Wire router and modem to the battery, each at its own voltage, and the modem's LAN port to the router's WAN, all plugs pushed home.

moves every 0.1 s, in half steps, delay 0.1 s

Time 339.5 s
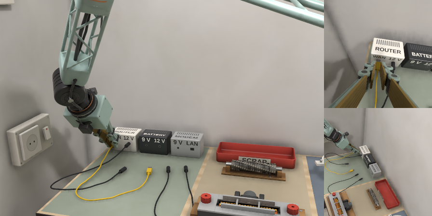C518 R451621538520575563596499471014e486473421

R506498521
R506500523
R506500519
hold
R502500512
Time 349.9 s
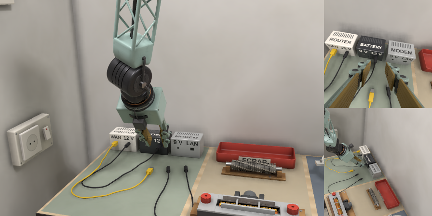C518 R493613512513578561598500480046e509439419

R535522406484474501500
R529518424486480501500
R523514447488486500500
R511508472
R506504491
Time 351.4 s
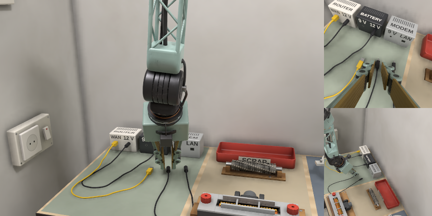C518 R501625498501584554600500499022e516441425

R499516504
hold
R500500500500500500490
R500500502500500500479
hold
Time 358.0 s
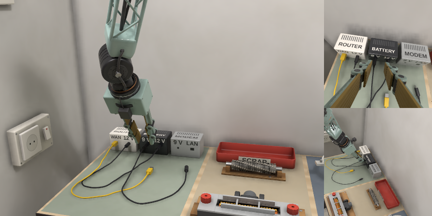C518 R484612522515584553596500473045e507444421

R571516434496488499500
R573516434494490499500
R573512434494490499500
R573514434496490499500
R571514436496490499500
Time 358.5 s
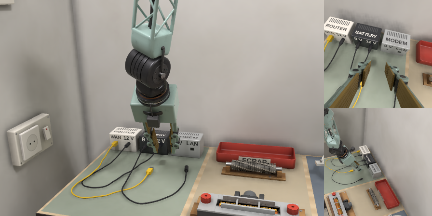C518 R502615504508585553599501484046e517434421

R566516441496492499500
R556512451496494499500
R538510464496496499500
R521506482496498499500
R509504494
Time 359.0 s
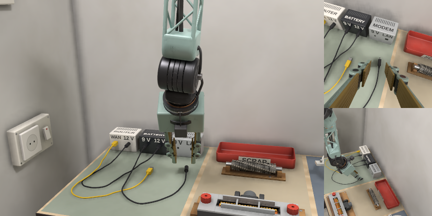C518 R514617493504585552600501491046e524431422

hold
hold
R503512514500500498475
R505526526
R505538528500498500500
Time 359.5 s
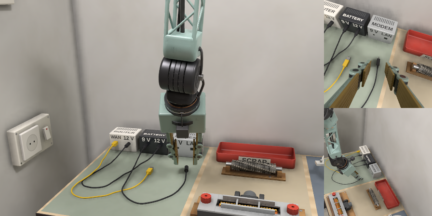C518 R514620496505586551600499490038e524434424

R504538522
R501534514
R499530508
R499516506
hold
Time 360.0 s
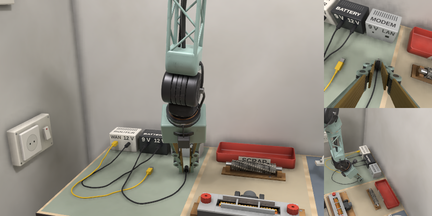C518 R515628499505586551600500491021e524441429

hold
R502500498500500500480
hold
R500500500
hold
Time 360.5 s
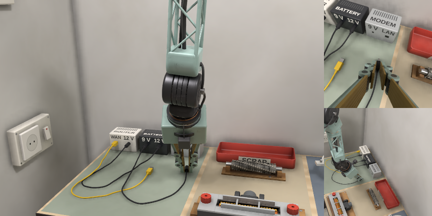C518 R515628499505586551600500491012e524441429

hold
hold
R500482500
R496464503
R484462515500508500500
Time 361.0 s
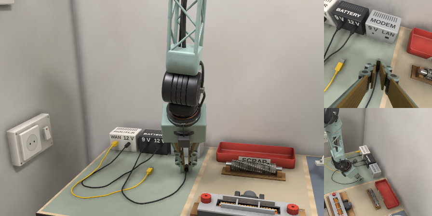C518 R515625499505586551600500491011e525438427

R471474532500516500500
R465488539500522498500
R463492539500522498500
R467500541502520500500
R477502543502514500500
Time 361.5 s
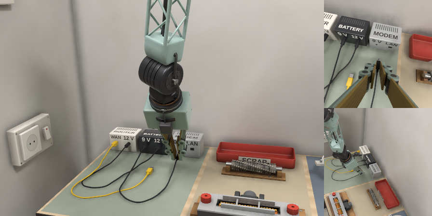C518 R506621509514586548597499474011e518440425

R490500543
R503500540502502502500
R509500535
R506500521
hold
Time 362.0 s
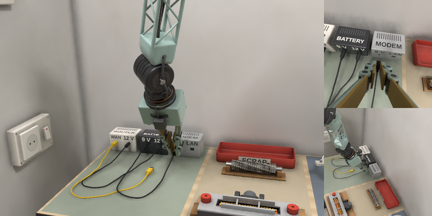C518 R506621518515586549596500471011e519444428

hold
R500498500
R501498506
R505498513
R505500513
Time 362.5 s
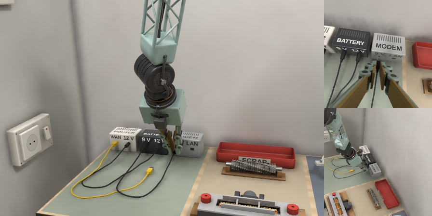C518 R507621519515586549596500471011e519444429

R504500511500498500500
R504500511
R505500515
R505500517
R504500520
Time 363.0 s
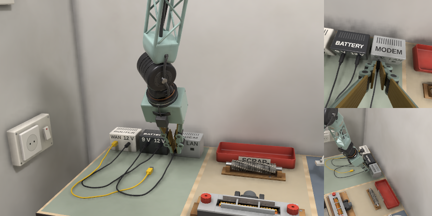C518 R507621522515586548596499472011e521445430

R504500522
R505500526
R506500521
hold
R502500512
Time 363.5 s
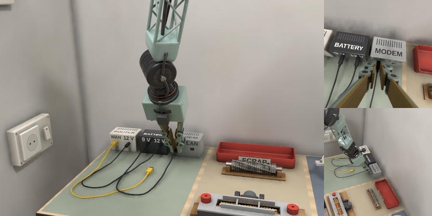C518 R508621523514587548596500472011e522445430

R499500504
R498500500
R499500496
hold
hold
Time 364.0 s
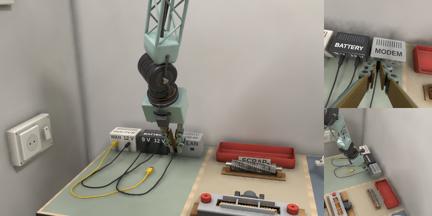C518 R508621523514586549596500472011e521445430

R502500500
R502500502500502500518
hold
R500500502
hold
R500500500
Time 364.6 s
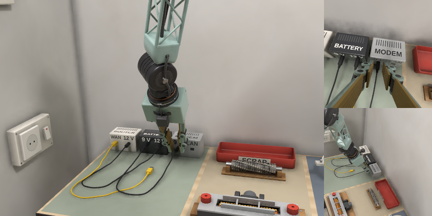C518 R508621523515586549596500471030e521446430

hold
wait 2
R497482492
R493464483500500500516
R484450466
R473458452502500498500
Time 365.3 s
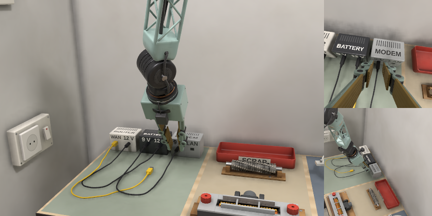C518 R507616521515586550596500471030e520439426

R458482439508500497500
R446508427509500496500
R439524424511500496500
R437522422511500494500
R439522426509502496500
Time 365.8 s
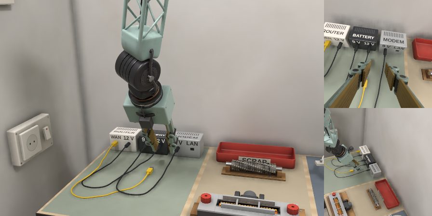C518 R494614503516581556596501472046e504438416

R447520433508502497500
R460514448508500497500
R471510465
R487506482
hold
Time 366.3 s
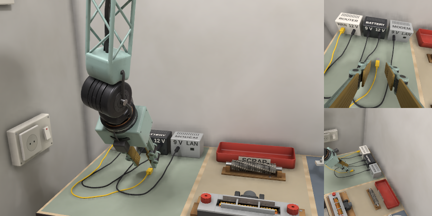C518 R482618489518576562596500472046e492442408

R500500498500500500500
R500502500
hold
hold
hold
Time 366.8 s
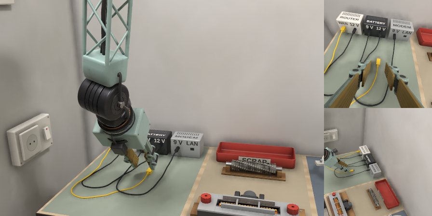C518 R482619489518576562596500472046e491442408

R505510515500500500478
R510520531
R512530534
R509530527
R506532519
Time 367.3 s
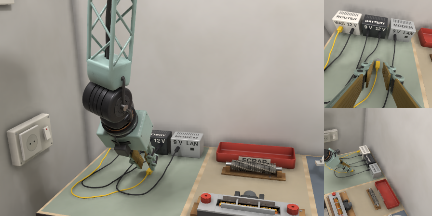C518 R484623494519577561596500471024e493448413

R503530514
R501516506
hold
hold
R500500500500500500476
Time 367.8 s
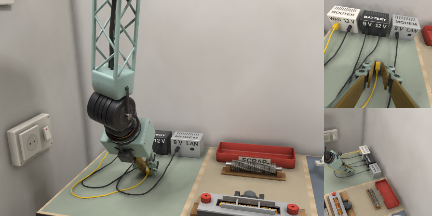C518 R485628497519576562596500471024e493451415

hold
hold
hold
hold
hold
